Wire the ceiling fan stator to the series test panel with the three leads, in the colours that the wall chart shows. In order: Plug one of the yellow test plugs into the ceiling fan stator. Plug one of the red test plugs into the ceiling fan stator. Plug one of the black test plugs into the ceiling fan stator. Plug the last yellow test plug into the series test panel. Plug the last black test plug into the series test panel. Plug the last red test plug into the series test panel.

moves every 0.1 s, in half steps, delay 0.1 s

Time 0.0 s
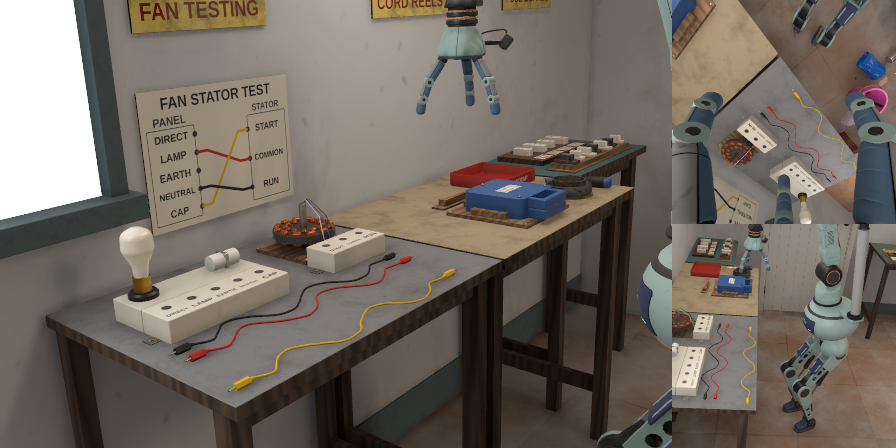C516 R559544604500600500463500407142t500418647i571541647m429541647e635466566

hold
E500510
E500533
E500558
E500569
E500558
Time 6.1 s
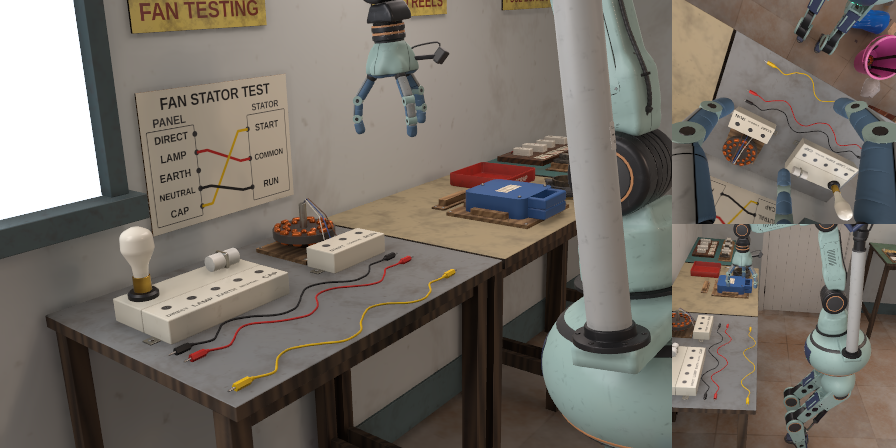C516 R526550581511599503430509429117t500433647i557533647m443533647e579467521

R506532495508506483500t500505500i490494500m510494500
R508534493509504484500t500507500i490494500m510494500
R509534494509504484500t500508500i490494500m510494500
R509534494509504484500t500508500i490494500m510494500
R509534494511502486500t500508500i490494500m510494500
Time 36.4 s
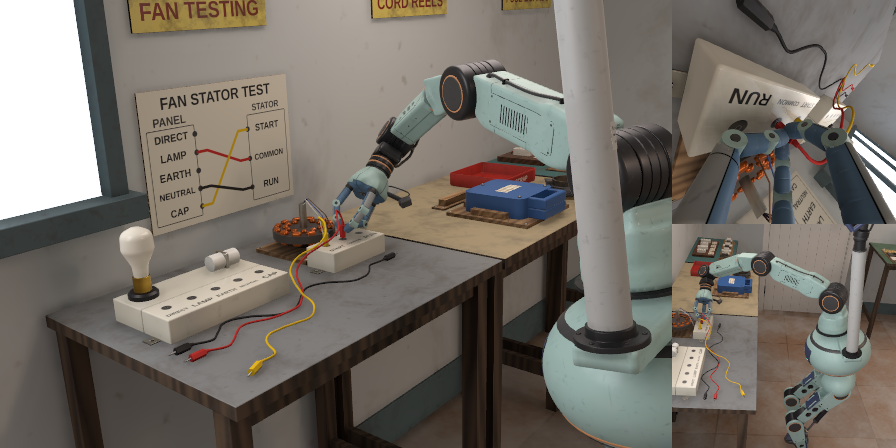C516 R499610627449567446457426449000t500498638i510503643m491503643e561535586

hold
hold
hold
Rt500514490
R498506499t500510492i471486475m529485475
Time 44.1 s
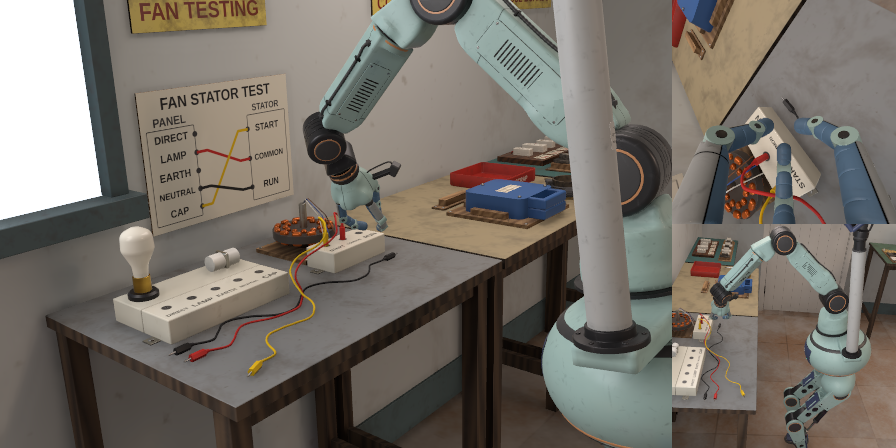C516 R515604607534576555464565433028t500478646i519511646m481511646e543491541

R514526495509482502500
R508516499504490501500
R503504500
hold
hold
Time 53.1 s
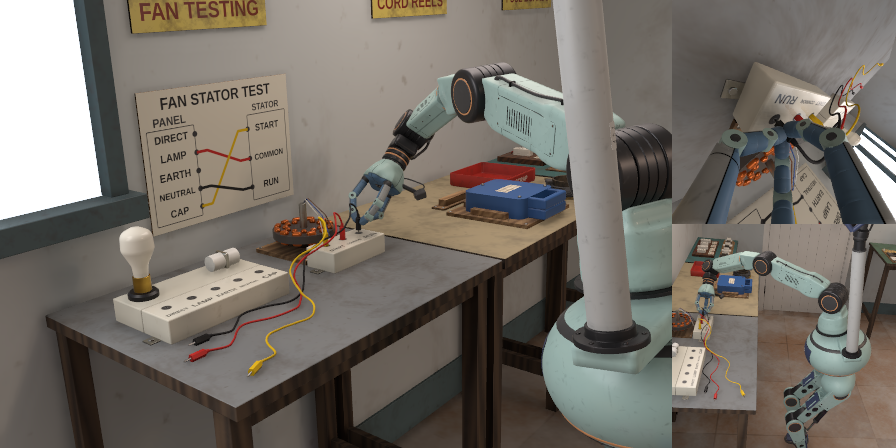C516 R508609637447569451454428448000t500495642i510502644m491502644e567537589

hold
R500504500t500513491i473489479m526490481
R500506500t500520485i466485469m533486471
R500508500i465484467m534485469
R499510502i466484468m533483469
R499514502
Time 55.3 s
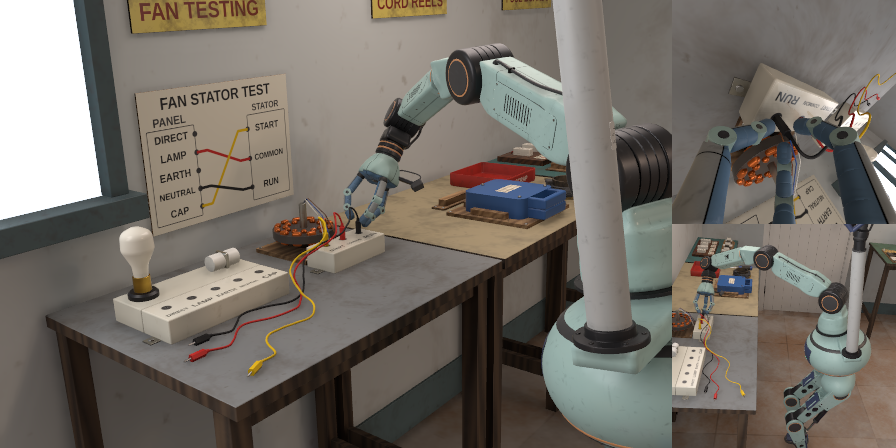C516 R508607637460584463444446437025t500480646i518510647m482510647e562524583

R492482494526500472500
R492486494527500471500
R493488492526498472500
R494492495526498472500
R494494495526498472500
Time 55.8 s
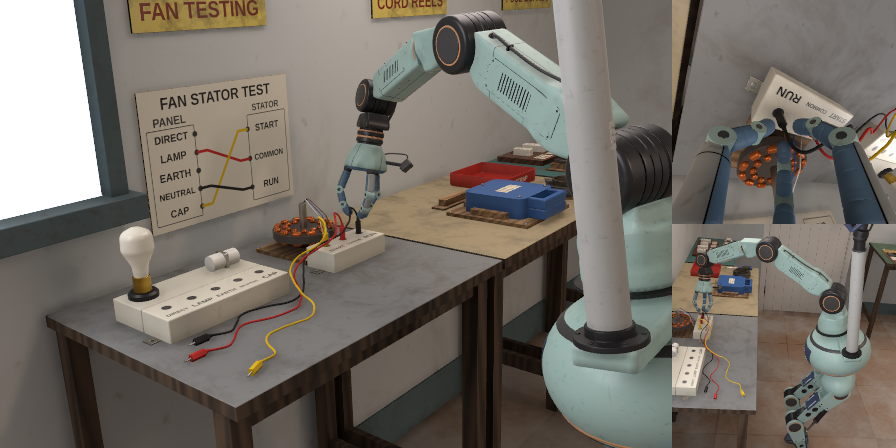C516 R507603636485598486434480427024t500480646i517510647m483510647e555512573

R495498496524498475500
R497500498518500479500
R498500499511500488500
hold
hold
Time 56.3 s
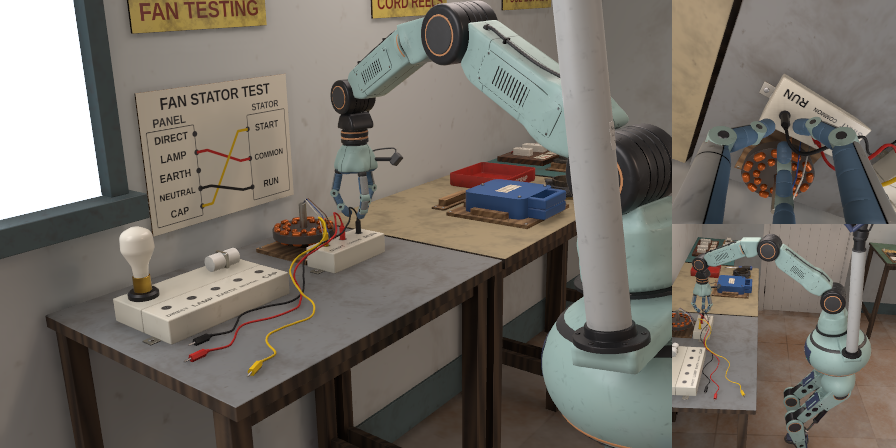C516 R506603636500600500433500425024t500480646i517510647m483510647e551508568

hold
R501508498t500505500i496497500m505497500
R504514498
R504512501t500505500i495497500m505497500
R502504501t500505500i495497500m505497500
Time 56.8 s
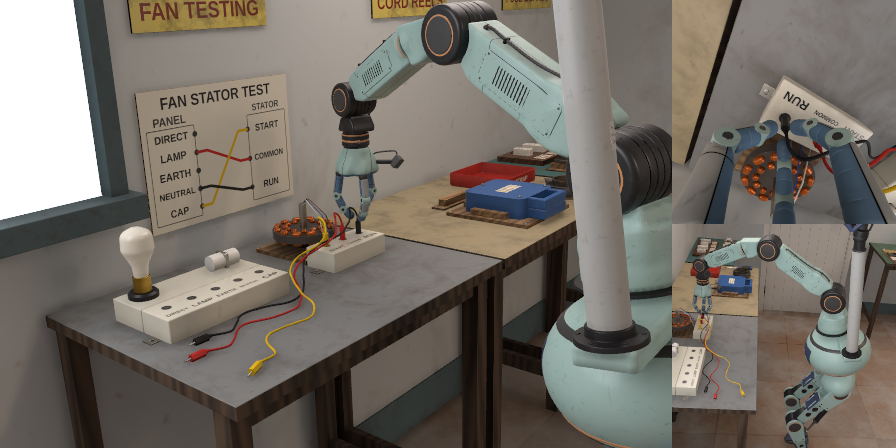C516 R507605635500600500433500425015t500485646i514508647m487508647e551509569

Rt500505500i495497500m505497500
Rt500505500i495497499m505497499
Rt500505500i495497499m505497499
Rt500505500i495497499m506497499
R500508500t500505500i499500499m501500499
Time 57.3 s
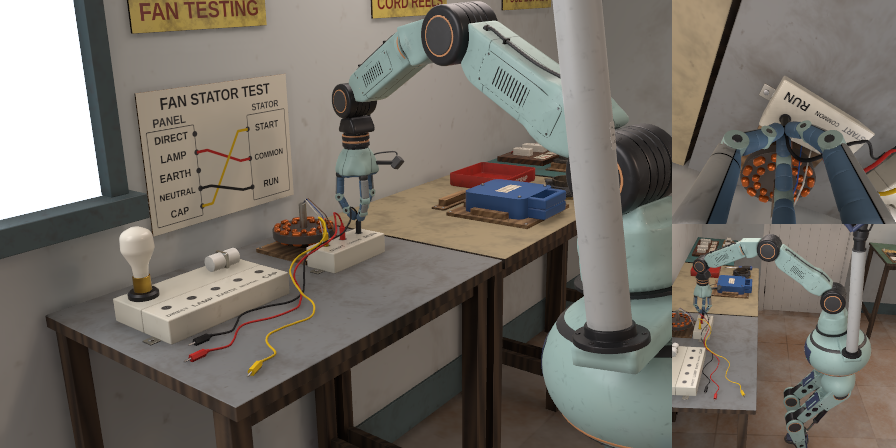C516 R507605636500600500433500425002t500493647i509504647m492504648e551509569

R502516501t500505500i499501499m501500499
R502520501t500506497i490495495m511495495
R500524500t500506496i488494494m512493494
R501526498t500506495i487493493m513493493
R501532498t500508495i486494493m514493492
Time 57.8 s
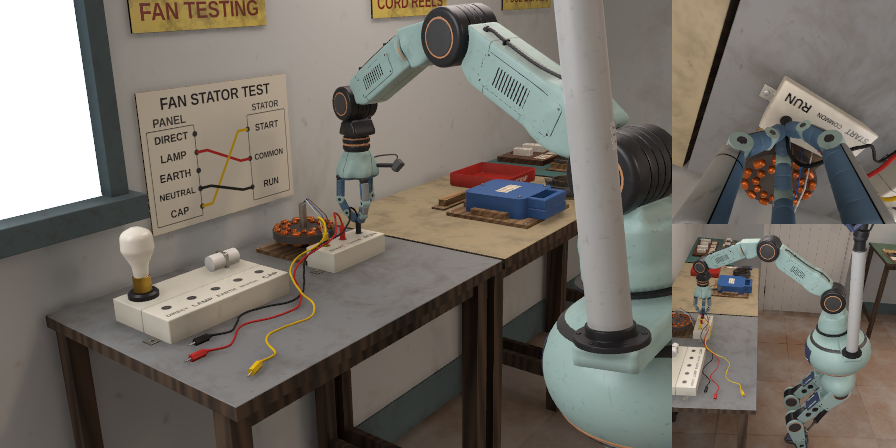C516 R507607636499600501434500425000t500494646i509503646m491503647e551510569

R502532501t500509495i485494493m515493492
R505532504t500510495i484493493m516493492
R505534504t500511494i483493491m517492490
R505534504
Rt500512493i481491490m519491489
Rt500513493i481491489m520490488
R505534504t500514492i480490488m521490487
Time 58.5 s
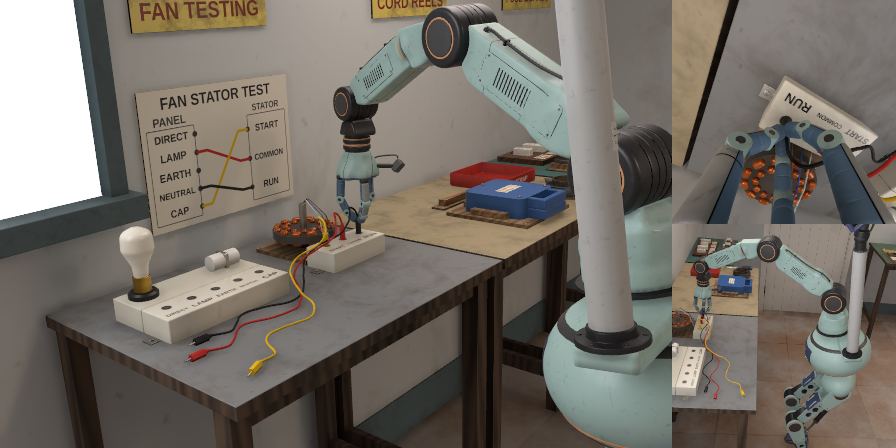C516 R507607636499600500434499425000t500495646i509503646m492503646e551510569

Ri479490487m522489486
R505532504
R503522502t500507495i486493492m515493491
R502510501t500494499i499501498m501502497
R503504500t500485500i509507500m490507500
R503500500t500484502i511509501m489509501
R498496499t500489502i511508502m489509502
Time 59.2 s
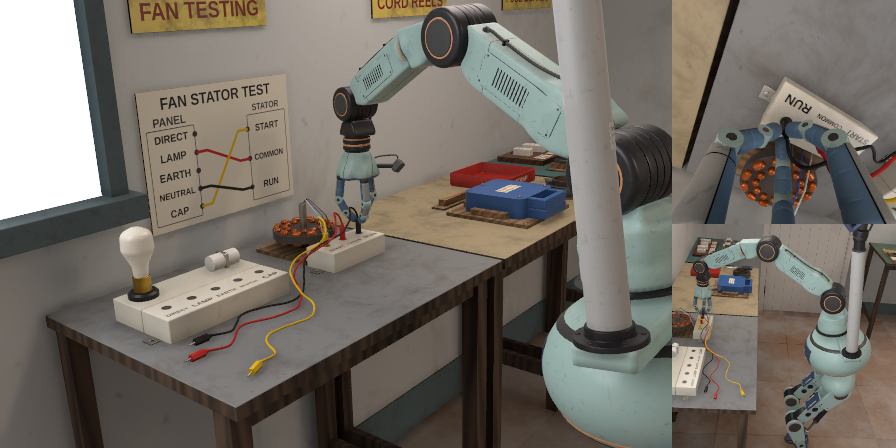C516 R507607636500600500433500425019t500482646i515508646m485508646e551510569

R497492498i505503501m495504501
R498484499t500499500m499500500
R500478500
R500484500
Ri499500500
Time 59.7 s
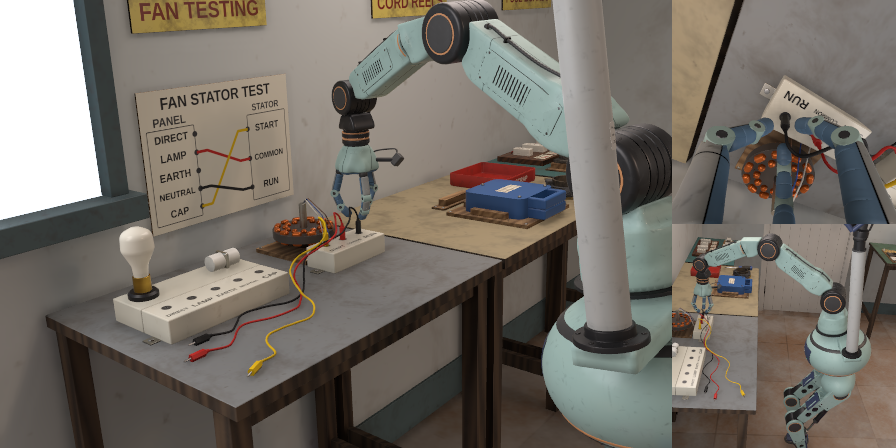C516 R507603635500600500433500425029t500478647i520511647m480511647e552508568

hold
hold
R499484494
R496466485500502500500
R490462467497506500500
R485466454496512502500
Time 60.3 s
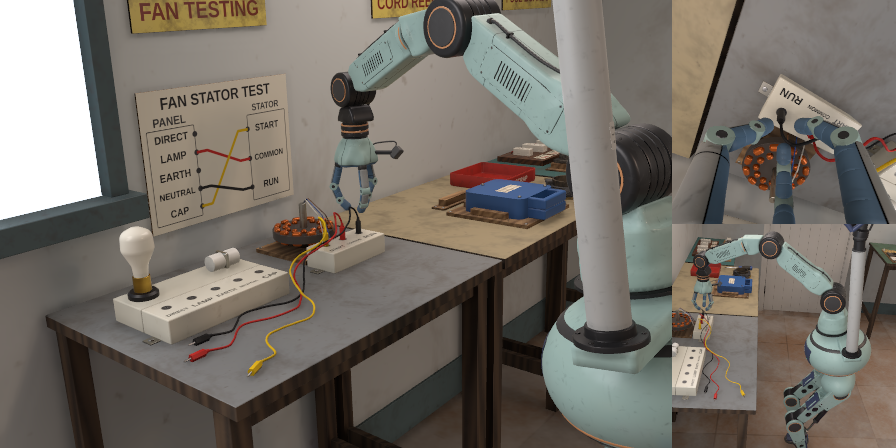C516 R506597632499600499432499427029t500478647i519511647m480511647e552504565

R484476445492522504500
R483484442488530506500
R483490442486534505500
R483492442488534503500
R483494442486534502500
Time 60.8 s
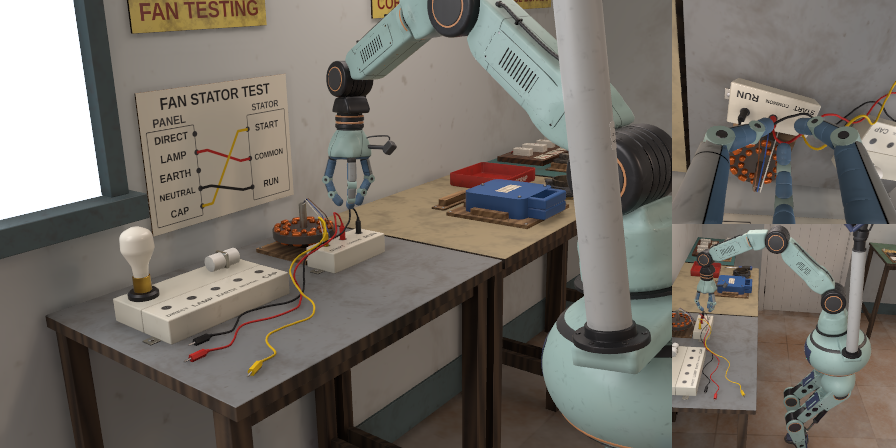C516 R501593616494599491415491449029t500478647i519511647m480511647e553496558

R482496441485534504500
R482500444486532502500
R484500445484532501500
R482500444484532501500
R483502442486534499500
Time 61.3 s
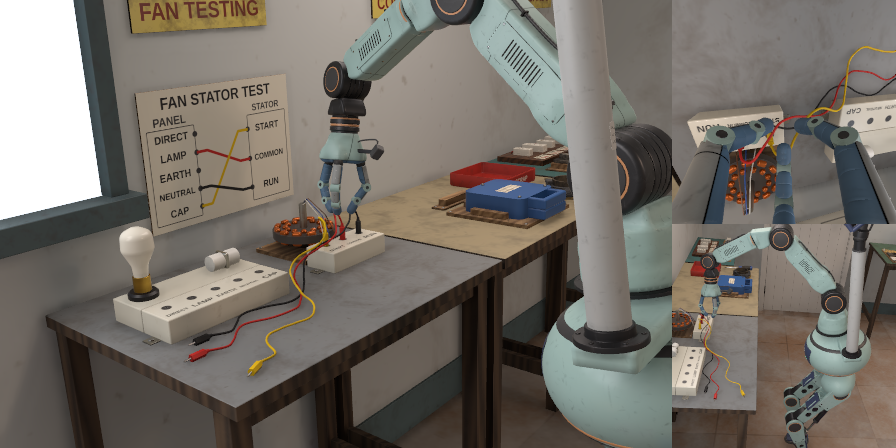C516 R496592600488597481403484480029t500478647i519511647m480511647e553491553

R484504445485532496500
R484504445482532497500
R484504445484532495500
R484504445484532495500
R484504445484532495500
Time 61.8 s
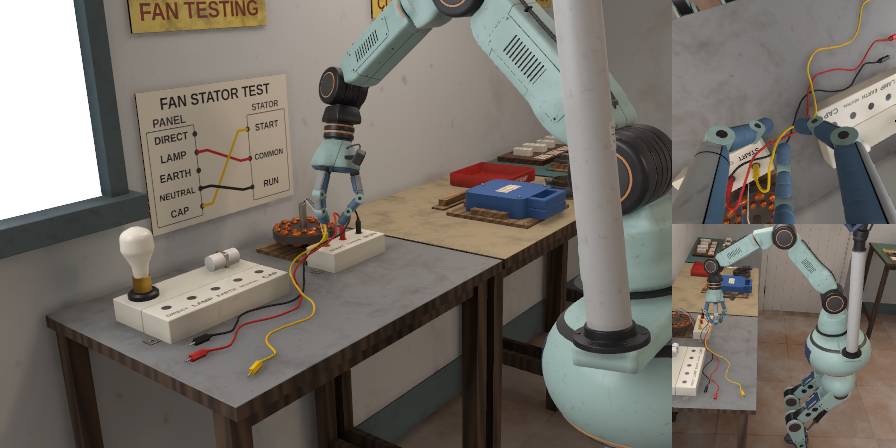C516 R491593584485594471402488513029t500478647i519511647m480511647e553489549

R484506448485532494500
R484506448485532494500
R483506447483532492500
R484506448483530492500
R486508449484530491500
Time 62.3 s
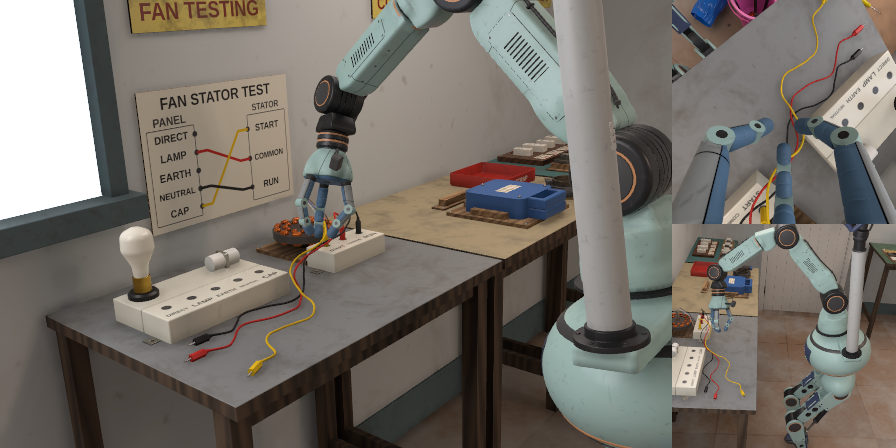C516 R487594569481591462410499543029t500478647i519511647m480511647e551488545

R484508448483530490500
R484506448483530490500
R485508451484530488500
R485508451484530488500
R486508449484530488500
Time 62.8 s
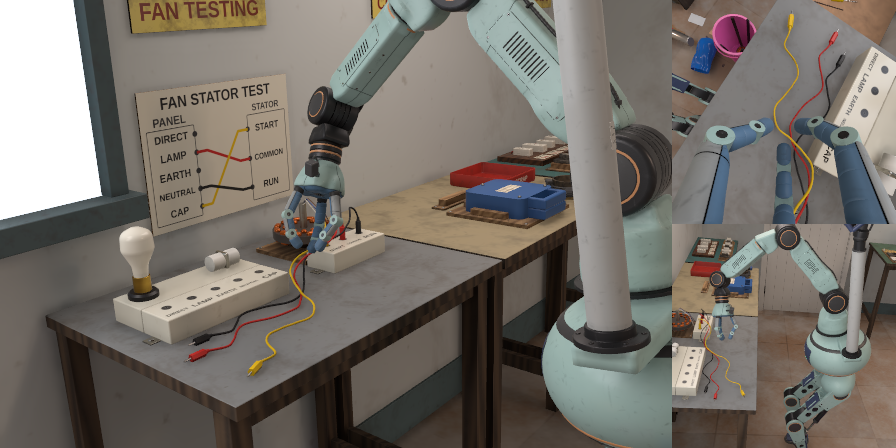C516 R482597555479587455427517566029t500478647i519511647m480511647e549487542

R485508451484530488500
R485508451484528485500
R486510452484528485500
R486510452484528485500
R485510454484528485500
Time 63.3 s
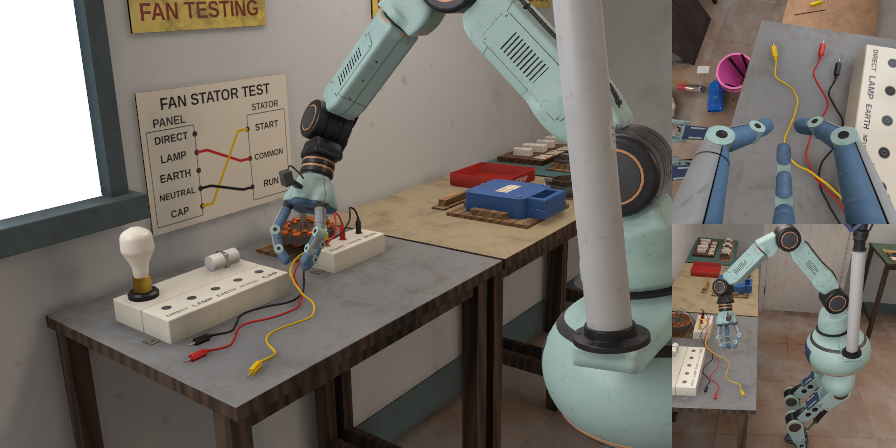C516 R478599541477582448452537579029t500478647i519511647m480511647e546488539

R485508454485528484500
R487510455485528484500
R487510455483528482500
R487510455483528482500
R485512456486526482500
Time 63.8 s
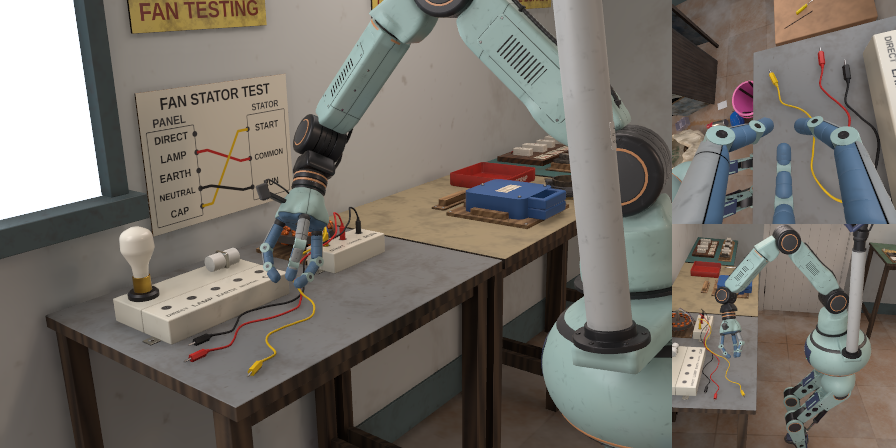C516 R474601528476578442482555582029t500478647i519511647m480511647e542490537

R486512459486526482500
R487512460484526481500
R489514462484526481500
R489514462484526481500
R489514464486524482500
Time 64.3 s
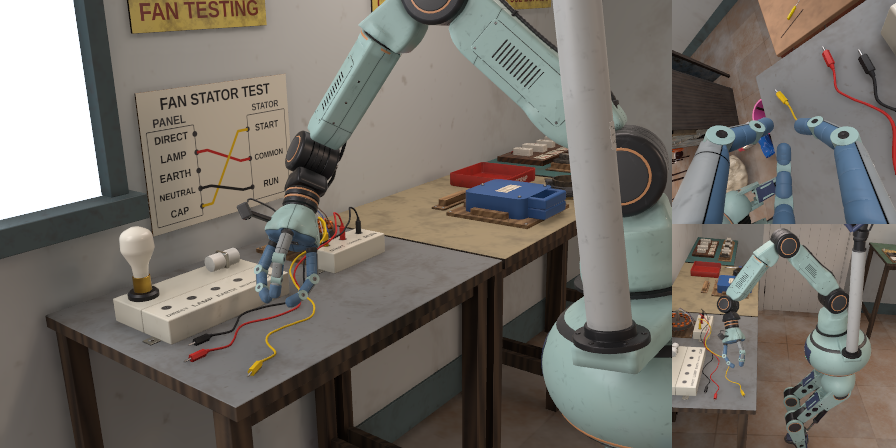C516 R470605517475574438513566574029t500478647i519511647m480511647e538493534

R492516471489518484500
R493516480493512490500
R496510489496508495500
hold
hold
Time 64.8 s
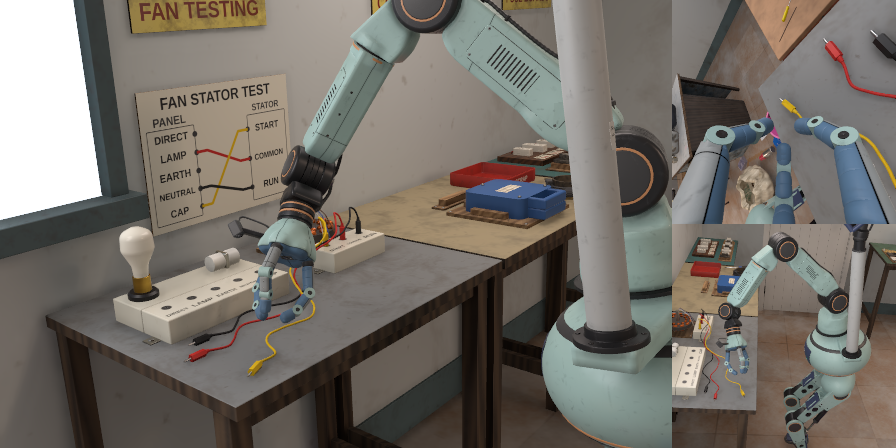C516 R469608512475573436527569568029t500478647i519511647m480511647e535495533

hold
R490506487
R481512473500498500500
R478520463
R478530463
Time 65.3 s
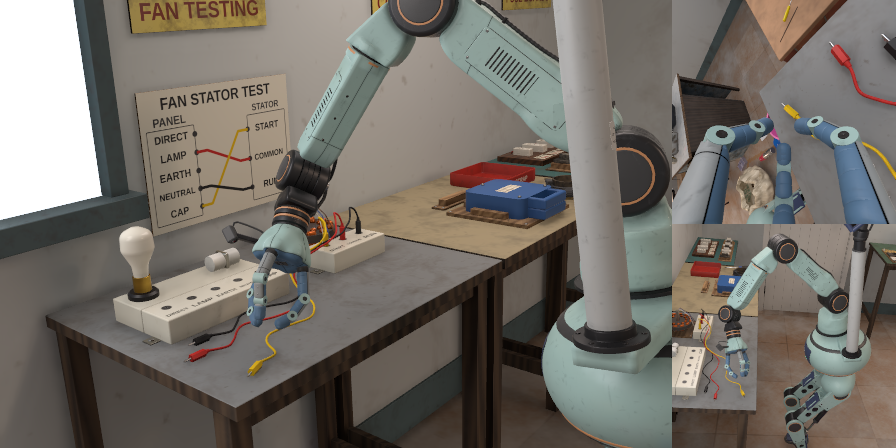C516 R465611507476573436526569568029t500478647i519511647m480511647e532497531

R481538466500498500500
R486542472
R490538483
R494532491
R499526494
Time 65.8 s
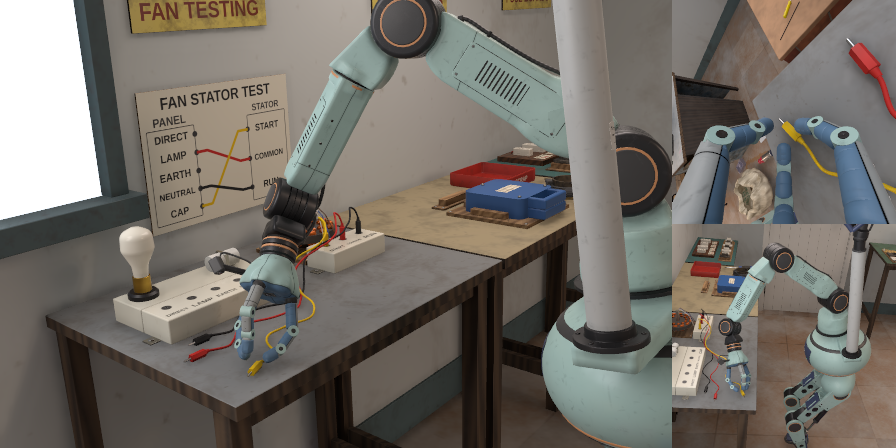C516 R462621500477573436526569568029t500478647i519511647m480511647e526504530

R500518497
R500508500
hold
Ri501502501m500503501
Ri501503501
Rt500506500i496499501m505500501
Rt500505499i498500499m503501499
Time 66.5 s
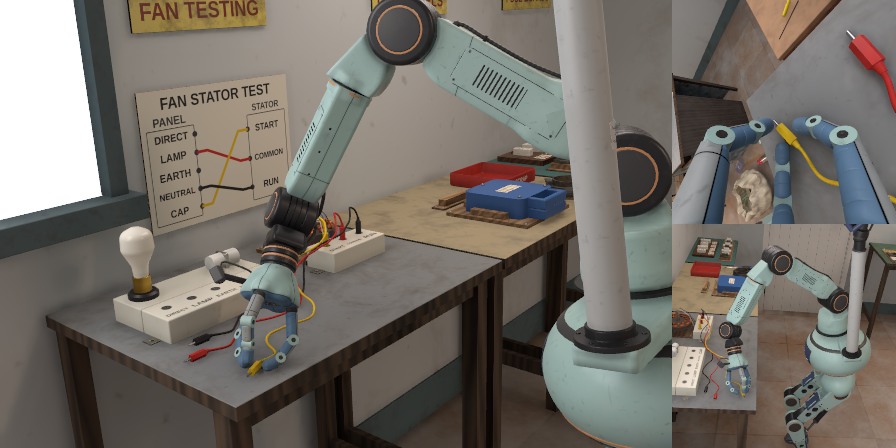C516 R462623500476573436526569568025t500479647i518509646m481508646e525506530

R503504500t500509496i489495495m512496495
Rt500516492i480490489m520490489
R500502500t500519490i476487485m524487485
R499502502t500513493m519490487
hold
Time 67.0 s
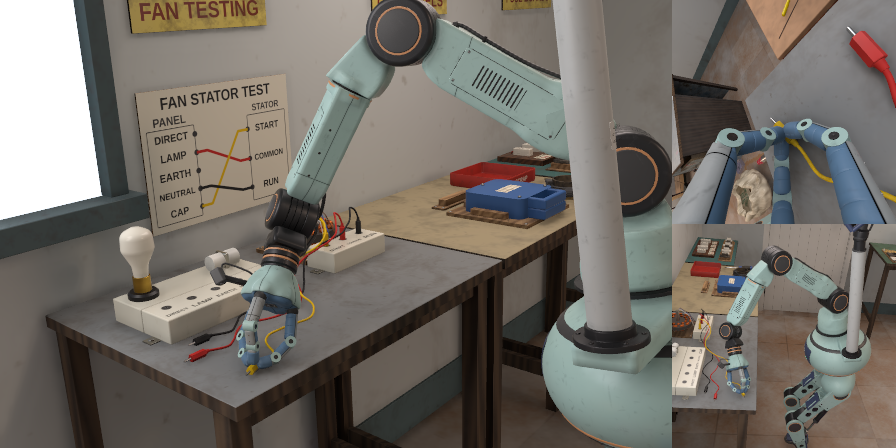C516 R462624500476573436526569568001t500494641i510502643m490502643e524506530

R500500500
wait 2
R500498500
R499486504i481493487
R500470510
R499462522502496497500
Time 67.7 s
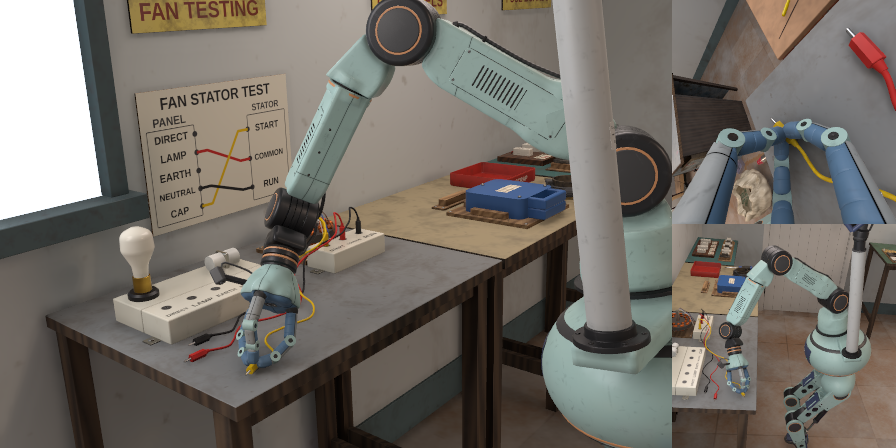C516 R462622501476573436526569568001t500494641i510502643m490502643e526504530

R495464534506490492500
R492466547511484486500
R492470554516480482500
R491474556521478478500
R492476554524480478500
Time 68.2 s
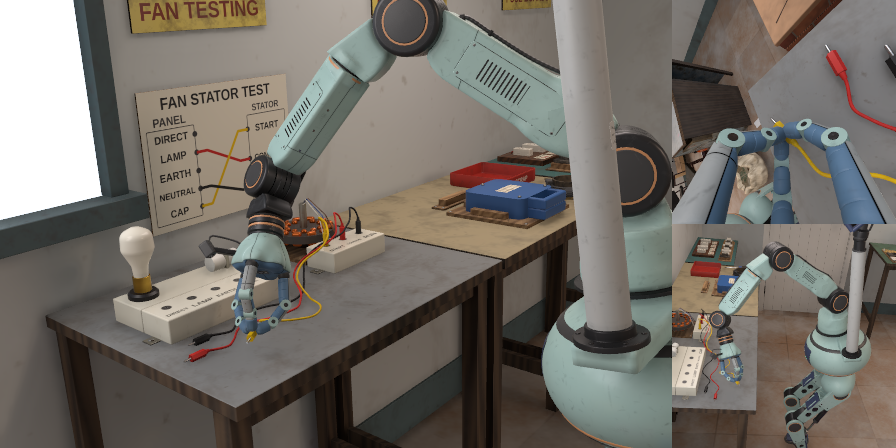C516 R461612512493581441523558578001t500494641i510502643m490502643e526504531

R491480551526482479500
R493482550527482481500
R493484550529484485500
R494486548531486486500
R495486546532486487500
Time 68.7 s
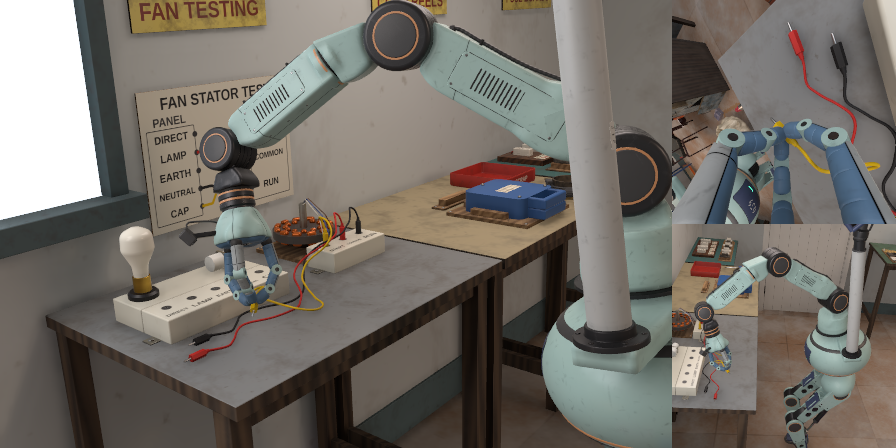C516 R460607529519593468517530594001t500494641i510502643m490502643e522509529

R493488545534486491500
R493490545536488492500
R495490544535490494500
R496492542535490497500
R496492542537490498500
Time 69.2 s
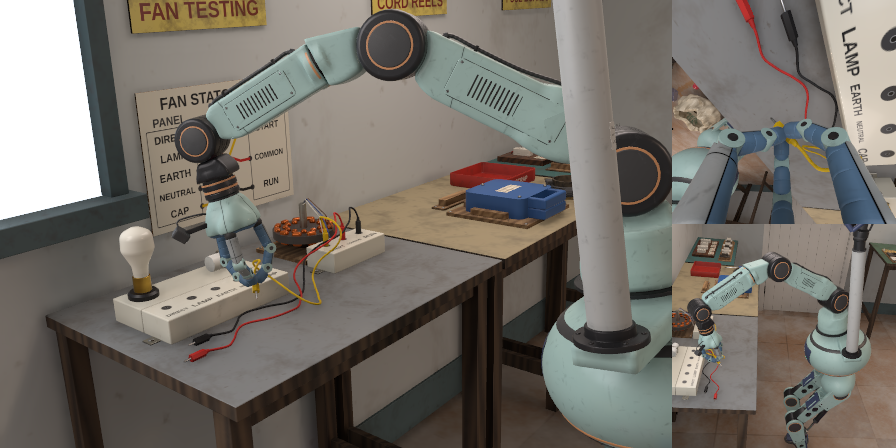C516 R459604541527596498508500600001t500494641i510502643m490502643e520511525

R495492539537490501500
R495494539538490503500
R497496538536492505500
R497496538536492505500
R498498536537492508500
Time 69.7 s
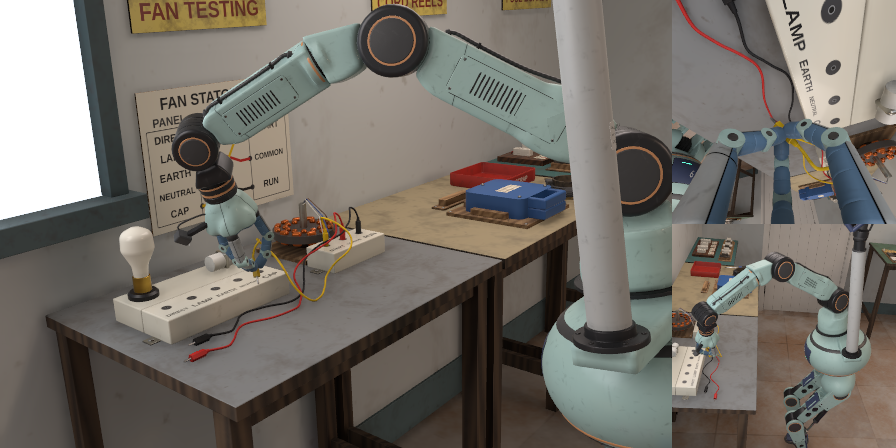C516 R458603554524591533501466594001t500494641i510502643m490502643e520509521

R497498533534492511500
R499498534533490513500
R499500534535490514500t500507496
R500504530534490515500
R499506527531490516500
